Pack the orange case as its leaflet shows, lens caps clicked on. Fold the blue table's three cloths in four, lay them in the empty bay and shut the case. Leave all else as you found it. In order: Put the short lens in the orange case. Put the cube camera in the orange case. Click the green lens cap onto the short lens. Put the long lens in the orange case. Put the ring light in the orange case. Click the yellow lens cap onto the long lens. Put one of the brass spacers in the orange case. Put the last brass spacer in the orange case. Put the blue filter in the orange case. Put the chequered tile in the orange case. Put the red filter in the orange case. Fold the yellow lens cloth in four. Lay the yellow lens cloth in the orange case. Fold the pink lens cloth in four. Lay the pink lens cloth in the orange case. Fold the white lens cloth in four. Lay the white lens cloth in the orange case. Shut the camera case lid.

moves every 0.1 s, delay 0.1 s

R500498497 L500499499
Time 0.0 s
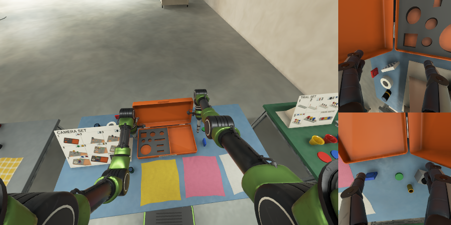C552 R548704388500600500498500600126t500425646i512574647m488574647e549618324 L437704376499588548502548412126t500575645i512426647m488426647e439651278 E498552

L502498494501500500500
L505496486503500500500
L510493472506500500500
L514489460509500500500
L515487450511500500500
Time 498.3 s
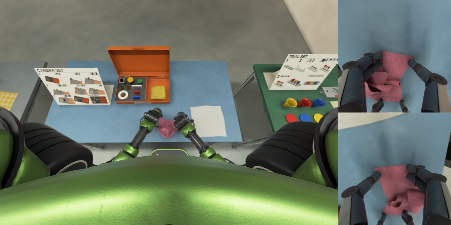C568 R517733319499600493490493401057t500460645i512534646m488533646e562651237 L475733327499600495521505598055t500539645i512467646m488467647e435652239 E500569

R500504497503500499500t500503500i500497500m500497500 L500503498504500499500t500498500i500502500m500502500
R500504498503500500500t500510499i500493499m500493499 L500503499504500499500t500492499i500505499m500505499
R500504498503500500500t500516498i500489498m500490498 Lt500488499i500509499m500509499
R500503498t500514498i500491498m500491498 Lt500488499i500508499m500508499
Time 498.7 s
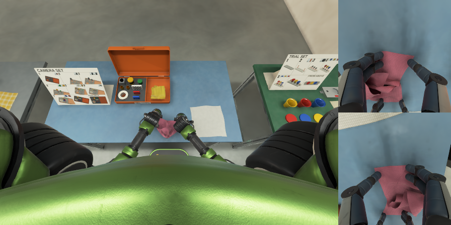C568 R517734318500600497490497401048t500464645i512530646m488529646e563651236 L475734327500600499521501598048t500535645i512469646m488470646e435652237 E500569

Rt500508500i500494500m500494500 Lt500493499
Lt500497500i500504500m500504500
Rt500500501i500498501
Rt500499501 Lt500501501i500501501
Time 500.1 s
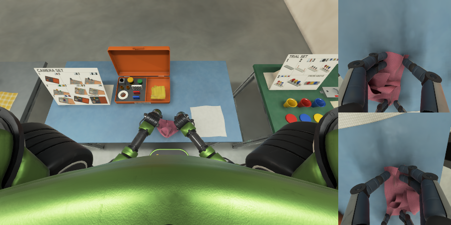C568 R517734319499599489489489401016t500483643i512516645m488516645e561652238 L475734327500600499521501598032t500525645i512476646m488476646e434652236 E500569

R499502499508500499500t500498501i500501501m500501501 Lt500488496i500510497m500511497
Rt500495502i500503501m500503501 L500501499t500489497i500509498
Rt500498501i500500501m500500501 Lt500493498i500507499m500507499
R501501499t500502500i500497499m500497499 Lt500495499i500505499m500505499
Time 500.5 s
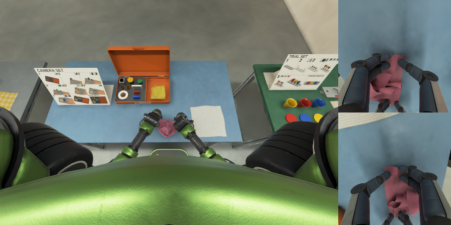C568 R517734319500600496489496401017t500482643i512517646m488517646e562651236 L475734326500600499521501598012t500514642i512485644m488485644e434652237 E500569

Rt500507498i500493498m500493498 Lt500496499i500505499m500505499
R501502499499500500500t500509497i500492497m500492497 Lt500496500
R500501499t500508498i500493498 Lt500497500i500504500m500504500
Ri500495499m500495499 Lt500497500
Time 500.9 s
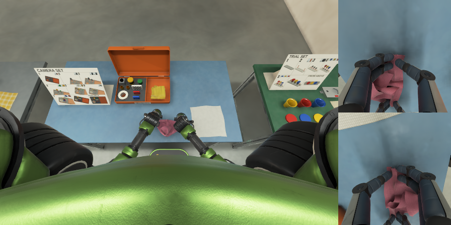C568 R517734319500600496489496401007t500487642i512512644m488511644e563651236 L475734326500600498521502598001t500509641i512491643m488491643e435652237 E500569

R500500499499500500500t500504500 L500500499499500500500i500503500m500503500
Ri500496499m500497500 Lt500497500i500504500m500503500
R500500500499500500500t500503499m500497500 Lt500497499m500503499
R500500500498500500500t500504499i500496500m500496500 Lt500496499i500504499m500503499
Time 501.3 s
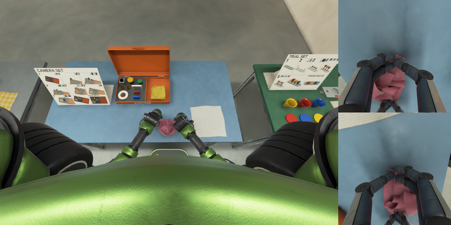C568 R517734319500600495489495401000t500492642i512508643m488507643e562651236 L475734326500600498521502598000t500506641i512494644m488494643e435652237 E500569

Li500504499m500504500
R500500499497500501500t500504499i500496499 L500500500499500500500m500503500
Rt500505499i500495499m500496499 Lt500496499i500504499
Rt500505498 Lt500495499i500505499m500503499
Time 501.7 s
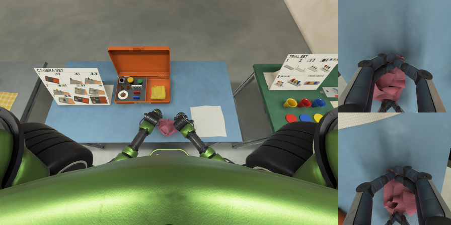C568 R517734319499600493489493401000t500493642i512507644m488506644e562652237 L475734326500600497521503598000t500506642i512494644m488496644e435652237 E500569

Ri500495498m500495498 Lt500495498i500505498
Rt500506498i500494498 Lt500495498i500506498m500504499
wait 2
Rm500494498 Lt500494498m500504498
hold
Li500506498
Lm500505498
Ri500494498
Lt500494497i500507497
hold
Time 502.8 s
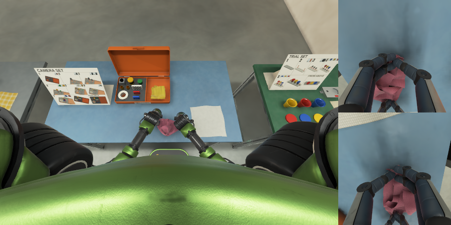C568 R517734319499600492489492401000t500493643i512506645m488506645e561652237 L475734327500600497521503598000t500505642i512494645m488497644e435652238 E500569

hold
R500500500t500507497 L500499499
R500498500501500499500 L499498499501499500500
R500496500502500499500 L499496499
R500495500504500499500 L499495499502498500500
R500493501504500500500 L499493500502498500500
R501492501505500500500m500494498 L499492500502497500500
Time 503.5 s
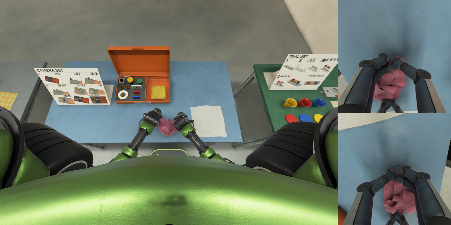C568 R517733319500600495489495401000t500493643i512506645m488505645e562651236 L475732326500600498519502598000t500505642i512495645m488497644e434652236 E500569

R501491502505500500500 L499491500503496500500
R502491502506500500500i500494497 L498491501503496500500
R501490504506500500500 L497491501503495500500
R502490504505500499500 L496490502503495499500
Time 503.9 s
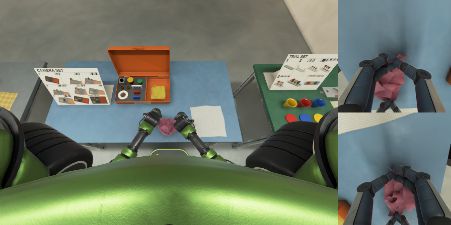C568 R517730320500600500489500401000t500493643i512506645m488505645e564651235 L474730327500600501515499599000t500505642i512495645m488497644e433651235 E500569

R502490505504500499500 L496489502503494499500
R503490506503500499500 L495490503503493499500
R504490506503501500500 L494490503502492500500
R504491507 L494491503502493500500
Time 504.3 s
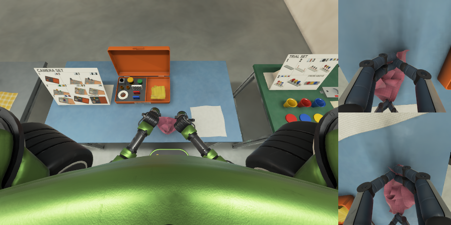C568 R518727322500600504489504401000t500493643i512506645m488505645e564651234 L473727328501600504509496600000t500505642i512495645m488497644e433651234 E500569

R504492507502501500500 L494492503502493500500
R504493507 L494493503502494500500
R503494506 L494494503502494500500
R503495505501500500500 L495495502501495500500
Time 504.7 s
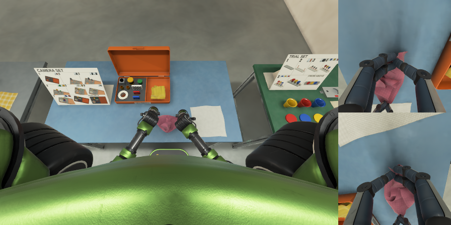C568 R519725324500600506488506401000t500493643i512506645m488505645e564651234 L471725329501600506502494600000t500505642i512495645m488497644e433651233 E500569

R503496504 L495496502501496500500
R503497503501501500500 L496497501501497500500
R502498502
hold
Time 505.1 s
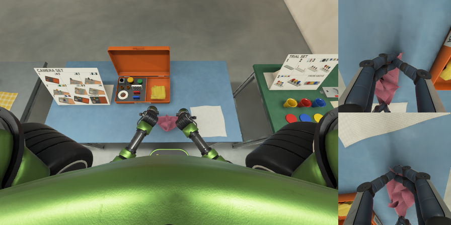C568 R520724326500600506488506401000t500493643i512506645m488505645e563651234 L470724330500600507497493600000t500505642i512495645m488497644e433651233 E500569

hold
L500499500
R500499499
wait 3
R501500499
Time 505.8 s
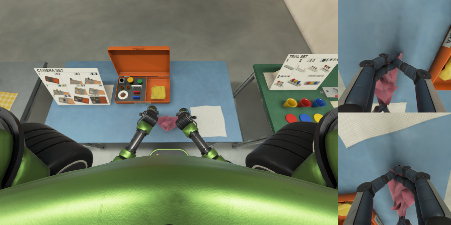C568 R520723326500600507487507401000t500493643i512506645m488505645e563651234 L470723330500600507497493600000t500505642i512496645m488497644e433651233 E500569

hold
hold
Lt500504503i500498502m500498502
Lt500502503i500500502m500500502
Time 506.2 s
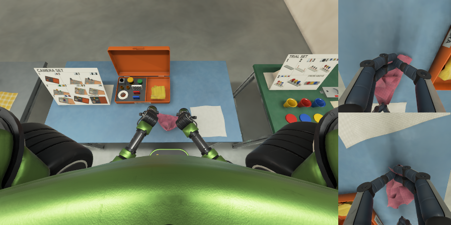C568 R521724326500600507487507401000t500493643i512506645m488505645e563651234 L470723330500600507497493600000t500507645i512495646m488496646e433651233 E500569

Lt500501503i500500502m500500502
R500499499 Lt500502501i500499501m500499501
Lt500495498i500504498m500504498
L501500500t500496498i500504498m500504498
L502501502499500500500t500500499i500500499m500499499
L504501504t500506501i500493501m500493501
L505502505498500500500t500508501i500492501m500491501
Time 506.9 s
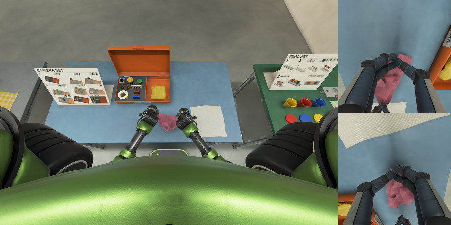C568 R521723326500600507487507401000t500493643i512506645m488505645e563651233 L470724331500600507497493600000t500507644i512495646m488495646e433651234 E500569

L505502506498500500500t500509501i500491501m500491501
L506503506498500500500i500494500m500494500
L505503506498500500500t500505500i500494500m500494500
L505504505497501500500
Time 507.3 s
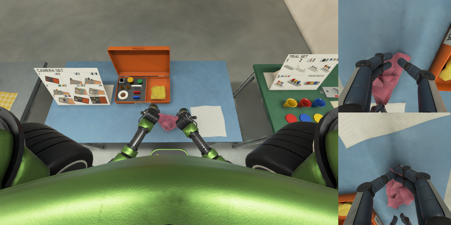C568 R521723326500600507487507401000t500493643i512506645m488505645e563651233 L472724333500600505497495600012t500516645i512487647m488486647e434652236 E500569

L505504505t500505500i500494500m500494500
L505504505497501500500
L505505505t500506500i500494500m500494500
L505505505498500500500
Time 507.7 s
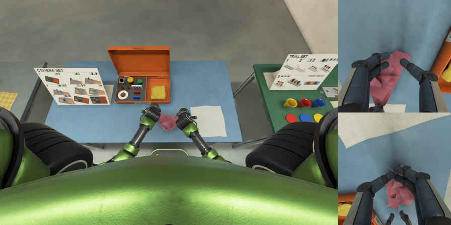C568 R521723326500600507487507401000t500493643i512506645m488505645e563651233 L473726334500600501498499600025t500521645i512480647m488480647e437652240 E500569

L505505505498500500500t500506500i500494500m500494500
L504506503498500500500
L503506503498501500500t500504500i500495500m500495500
L502507502t500503500m500497500
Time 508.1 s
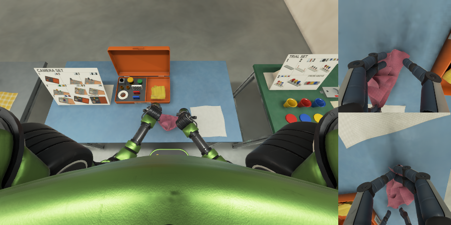C568 R520723326500600507487507401000t500493643i512506645m488505645e563651233 L475728336500600499498501600035t500527645i512475647m488474647e438653243 E500569

L502507501
L502508501
L502508500
L501508500
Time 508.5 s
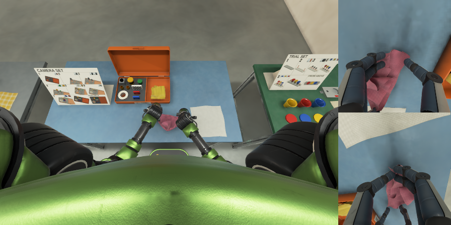C568 R520723326500600507487507401000t500493643i512506645m488505645e563651233 L475731336500600498499502600040t500529645i512472647m488472647e439653245 E500569

L501508500
L500507500
L500505500
L500504500
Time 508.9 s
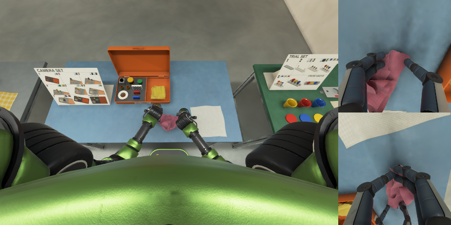C568 R520723326500600507487507401000t500493643i512506645m488505645e563651233 L476733337500600498499502600040t500529645i512472647m488472647e439653245 E500569

L500503499
L500502499
L500502498
hold
hold
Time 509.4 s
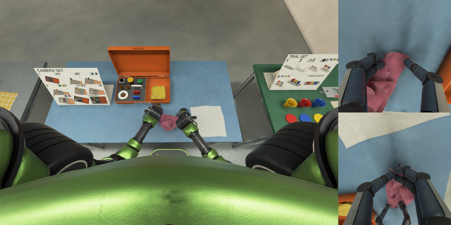C568 R520723326500600507488507401000t500493643i512506645m488505645e563651233 L476734337500600499499501600040t500529645i512472647m488472647e439653246 E500569

hold
Lt500495499i500504499m500504499
Lt500490497i500508498m500508498
Lt500487497i500511498m500510498
Lt500490497i500509498m500509498
Lt500493499i500507499m500507499
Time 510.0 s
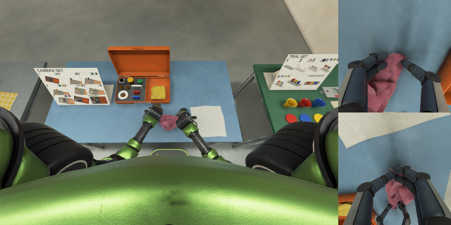C568 R520723326500600507487507401000t500493643i512506645m488505645e563651233 L476734337500600499499501600021t500518643i512480645m488480645e439653246 E500569

L500500500499500500500t500497500m500504500
Lt500500502i500501501m500501501
Li500500501m500501501
L500500499499500500500m500500501
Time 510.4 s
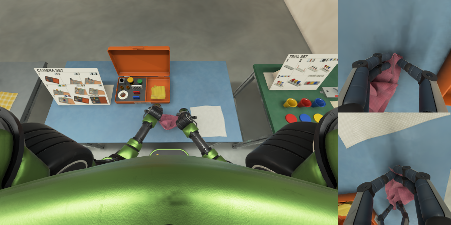C568 R520723326500600507487507401000t500493643i512506645m488505645e563651233 L476734337500600498499502600013t500514643i512485645m488484645e440653246 E500569

Li500501500m500501500
L500500499499500500500t500499500i500502500m500502500
L499500499498500500500t500498500i500503500m500503500
Lt500494498i500506499m500506499
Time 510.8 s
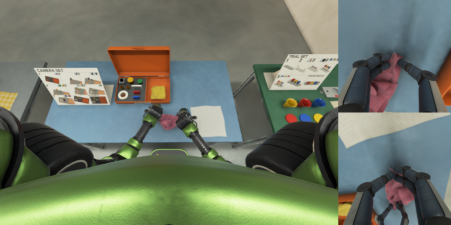C568 R520723326500600507487507401000t500493643i512506645m488505645e563651233 L476734337500600497499503600012t500514643i512485645m488485645e440653247 E500569

L499500499498500500500t500493497i500506498m500507498
L500500499498500500500t500493498i500506498m500506498
L500500499498500500500t500495499i500505499m500505499
L500500500498499500500
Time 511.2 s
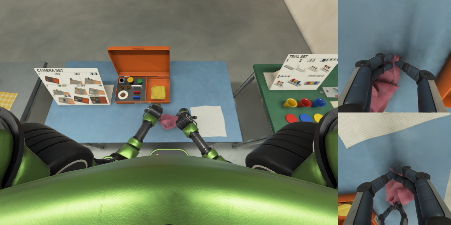C568 R520723326500600507487507401000t500493643i512506645m488505645e563651233 L476734337500600495499505600001t500508641i512490644m488491644e440653247 E500569

L500500500497499500500t500496499i500505499m500504499
Lt500496499i500505498m500504499
L500500499497500500500t500496499
L500501499497500500500t500496499i500505498m500505499
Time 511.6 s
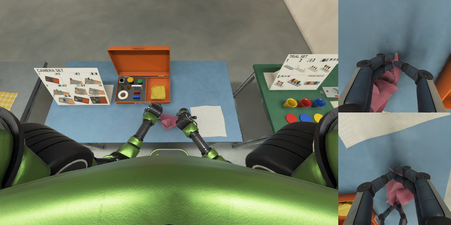C568 R520723326500600507487507401000t500493643i512506645m488505645e563651233 L476734337500600492498508600000t500506641i512492644m488492644e441653249 E500569

L500501499497500500500
Li500505498
Lt500495498i500506498m500505498
hold
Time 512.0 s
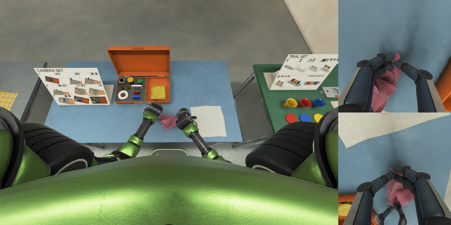C568 R520723326500600507487507401000t500493643i512506645m488505645e563651233 L476734337500599489498511599000t500506642i512492644m488492645e441653250 E500569

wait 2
R500499500 L499499498501500500500
R501499501 L499497498502500500500
R501499502501500500500 L498494498503500500500
R500498502 L498493498504499500500
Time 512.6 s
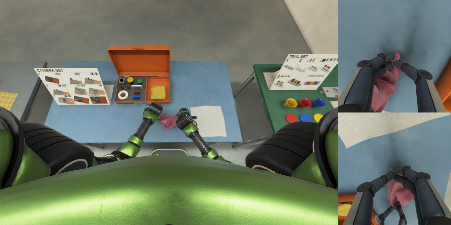C568 R521723326500600507487507401000t500493643i512506645m488505645e563651233 L475733337500599490498510599000t500506642i512493644m488493645e441653249 E500569

R500498502 L497491498505499500500m500505498
R500497502 L497490499505499500500
R501496503 L497489499505499500500
R501495503 L497488499506499500500
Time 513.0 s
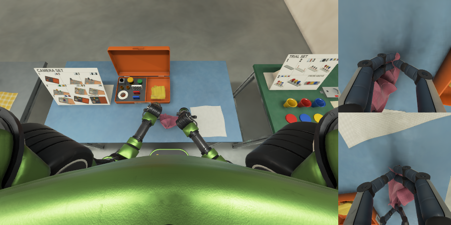C568 R521723327500600507488507401000t500493643i512506645m488505645e563651234 L475731337500600494497506600000t500506642i512493644m488493645e439653246 E500569

R501494504501500500500 L497486498506499500500
R500493504 L497484498507499500500
R500492505 L497483498506498500500
R501491505501500500500 L497481498506498500500
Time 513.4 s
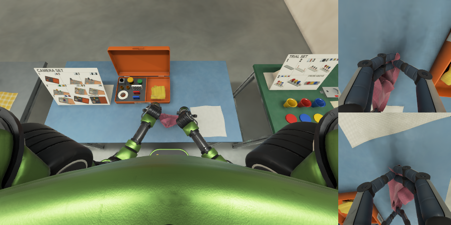C568 R521721328500600508488508401000t500493643i512506645m488505645e562651234 L474727337500600500496500600000t500506642i512493644m488493645e438653243 E500569

R501489506 L497479499506499500500
R501487506502500500500 L497477500506500500500
R501483507 L497475501505500500500
R501479507502500499500 L497472502505500500500
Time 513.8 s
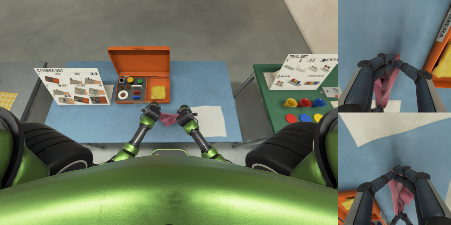C568 R521718331500600509488509401000t500493643i512506645m488505645e562651234 L473720337501600507495493600000t500506642i512493644m488493645e436652238 E500569

R502476507502500499500 L497470502504500500500
R501473508 L497469503504501500500
R502472507503500500500 L498468504
R501471507503500500500 L498469504502502500500
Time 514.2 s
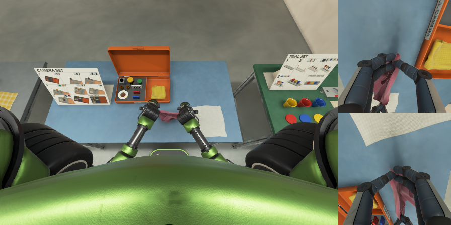C568 R522712333501599511488511401000t500493643i512506645m488505645e561651235 L472712338501599511495489599000t500506642i512493644m488493645e435652237 E500569

R501472507503500500500 L499469504503502500500
R501473506503500500500 L499470503
R501473506503500500500 L499471503503501500500
R501474505504500499500 L499472504503501500500
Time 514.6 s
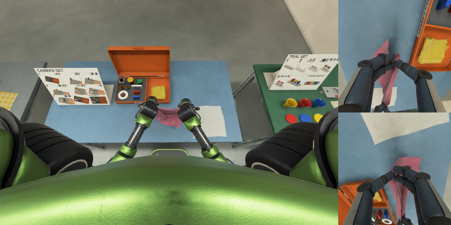C568 R522703336501599514488514402000t500493643i512506645m488505645e561651235 L472703339501599514497486599000t500506642i512493644m488493645e435652236 E500569

R501475505 L500474504503501500500
R501476505503500499500 L500475504504501500500
R501477504503500500500 L500477504503501500500
R501478503503500500500 L500478504503501500500
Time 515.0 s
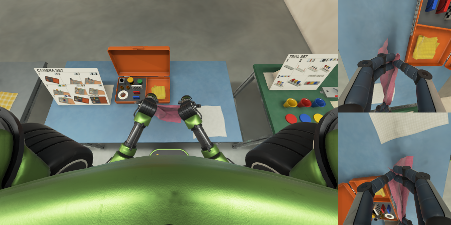C568 R522695338501598518488518402000t500493643i512506645m488505645e561651235 L472694341501598517498483598000t500506642i512493644m488493645e435652236 E500569

R501480503503500500500 L500480503503501500500
R501481502503500500500 L500481503503501500500
R500483502 L500483502
R500484502502500499500 L500484503502501500500
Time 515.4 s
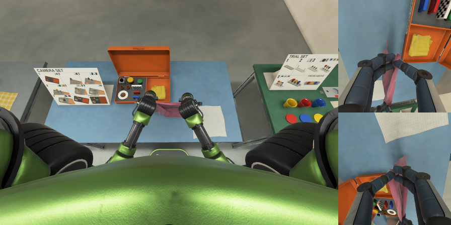C568 R522689339501598521488521403000t500493643i512506645m488505645e561651236 L472688342502598521499479598000t500506642i512493644m488493645e435652236 E500569

R500485502502500499500 L500486502502500500500
R500486501 L500487503502500500500
R501488501502500500500 L500488502502500500500
R501488501 L500489502
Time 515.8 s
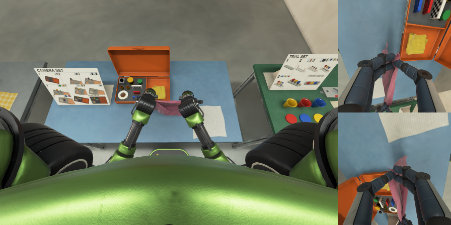C568 R522684340502597523488523403000t500493643i512506645m488505645e560652236 L472683344502597523499477597000t500506642i512493644m488493645e435652237 E500569

hold
hold
R500498499 L500498499
hold
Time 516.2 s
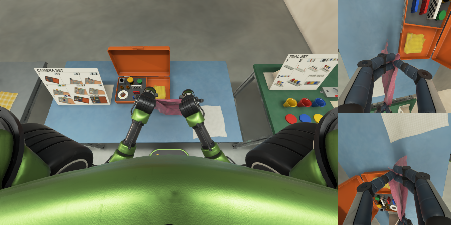C568 R523681340502597524488524404000t500493643i512506645m488505645e560652237 L472681344502597524499476597000t500506642i512493644m488493645e436652238 E500569

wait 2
R500499494 L499500494
R499498489499500500500 L499500489499500500500
R499498485498500500500 L499500485498500500500
R499498483497500500500 L499500484497500500500
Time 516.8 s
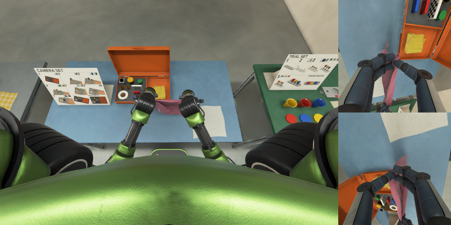C568 R522681339502597524488524404000t500493643i512506645m488505645e561652236 L472681343502597523499477597000t500506642i512493644m488493645e435652237 E500569

R499498483497500500500 L499500483497500501500
R499498483497500500500 L498500482497500501500
R499499483497500500500 L498501482497500500500
R499499482497500500500 L499501482497500500500
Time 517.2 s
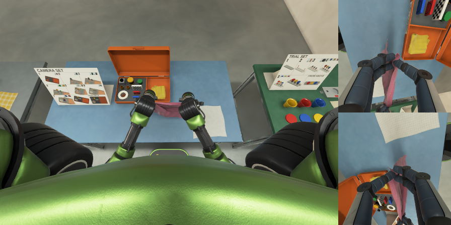C568 R522680334501598520488520403000t500493643i512506645m488505645e563651234 L471681338501598520500480598000t500506642i512493644m488493645e433651234 E500569

R499499481496500500500 L499502481497500500500
R499499481 L499502481497500500500
R499499481496500500500 L498502481496500500500
R499500480496500500500 L498502480496500500500
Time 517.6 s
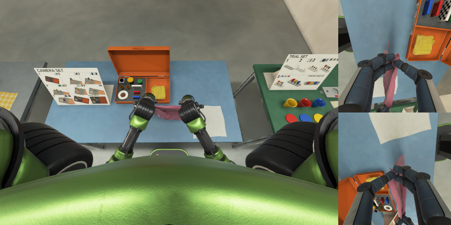C568 R522680329501598517488517402000t500493643i512506645m488505645e564650232 L471682333501598518500482598000t500506642i512493644m488493645e431650231 E500569

R499500479496500500500 L498502479496500501500
R499499478496500501500 L499502479496500501500
R499499478495500501500 L499503478495500501500
R499500477495500501500 L498503477495500500500
